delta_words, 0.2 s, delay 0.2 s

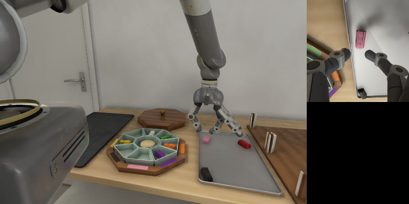R 212 299 647, 0 100 3, 92 1 -39, 29, tips 0 -27 176, 30 123 159, 0 25 178, -30 125 157. Base. Camera 1193, -1 27 96, 100 2 0

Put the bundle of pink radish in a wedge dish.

R right 6 down 7 cw 1 tipright 1 open 1t500500500i500502498m500500500r500500500 B500500500
